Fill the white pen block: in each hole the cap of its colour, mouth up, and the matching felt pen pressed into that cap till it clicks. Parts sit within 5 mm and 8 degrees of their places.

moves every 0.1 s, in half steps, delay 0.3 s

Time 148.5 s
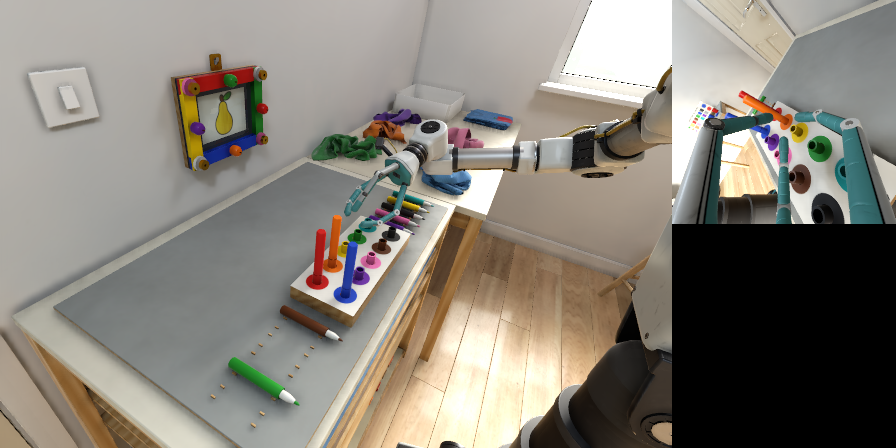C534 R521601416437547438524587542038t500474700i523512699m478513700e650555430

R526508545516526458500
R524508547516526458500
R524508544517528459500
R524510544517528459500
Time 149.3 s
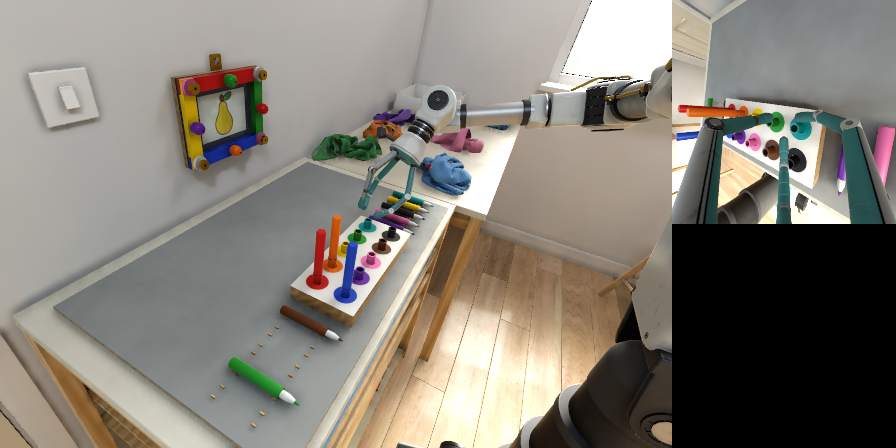C534 R530607433453581465571558541038t500474700i523512699m478513700e650534439

R518514531518532461500
R516514527517532463500
R514516526515534462500
R512518522515534462500
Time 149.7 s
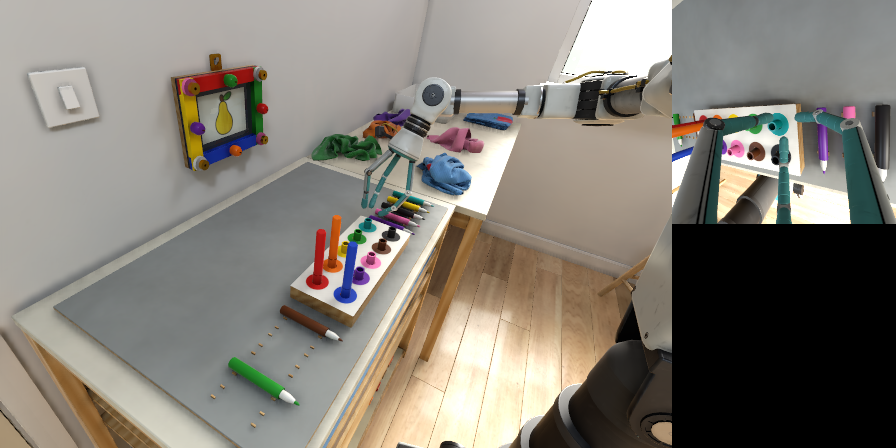C534 R534610440467592480587538532038t500474700i523512699m478513700e645534441

R511520519517534463500
R510520514515534467500
R509518508512530470500
R508516503511524476500
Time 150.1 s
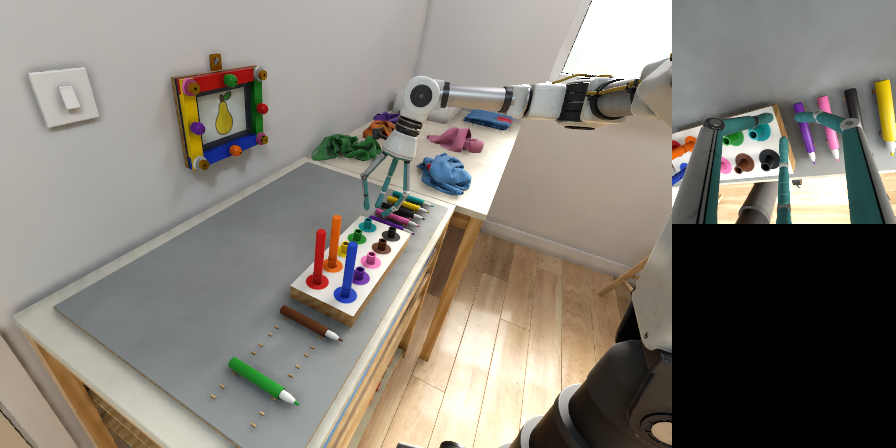C534 R537614445484598492597517517038t500474700i523512699m478513700e637538442

R506516502508518484500
R504516498
R504516498
R502514497
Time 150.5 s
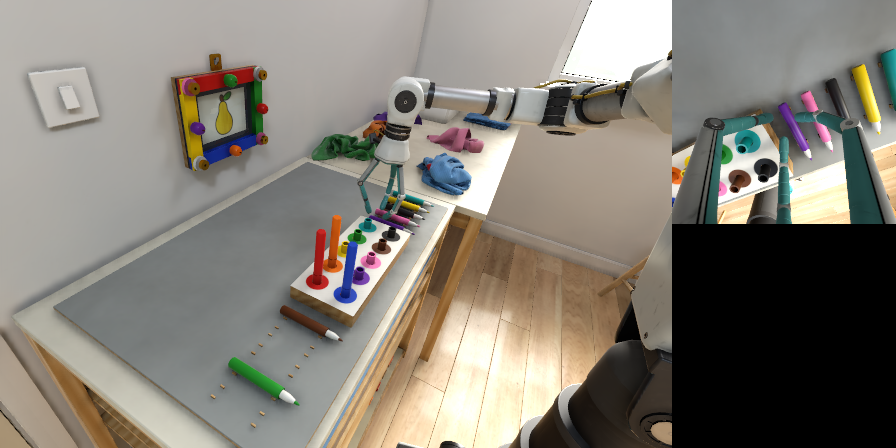C534 R540618447498600499600502503038t500474700i523512699m478513700e630541442

R499512497
R499508497
hold
hold
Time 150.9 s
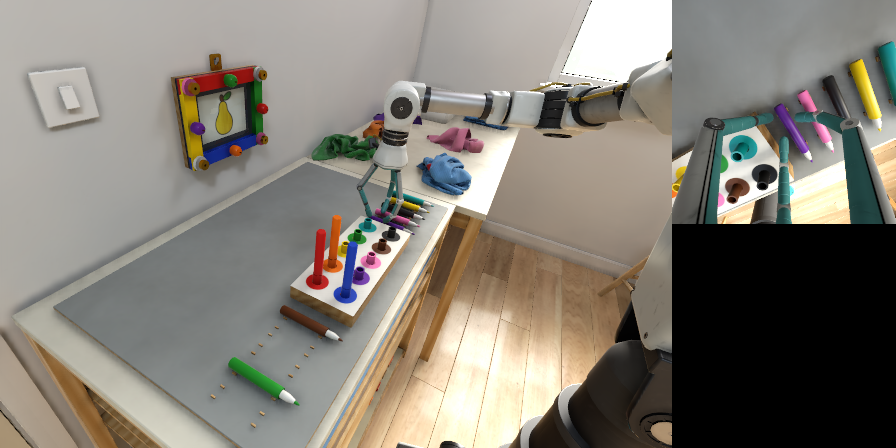C534 R540621447499600500600501501038t500474700i523512699m478513700e629542441

hold
hold
R499514497501500498500t500506500i496498501m505498500
R499528497i491496501
R499532497t500506500i496498500m505497500
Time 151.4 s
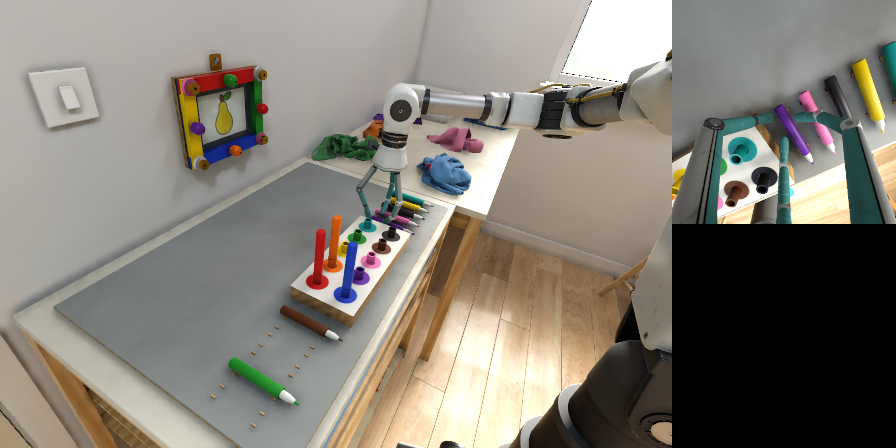C534 R540621447499600500600501501038t500474700i523512699m478513700e629543441

R499522497t500505500i495497500m504497500
Rt500503499i496498499m503498499
R499504497t500504498i493496498m505497498
R501502498t500505498i492496497m505497498
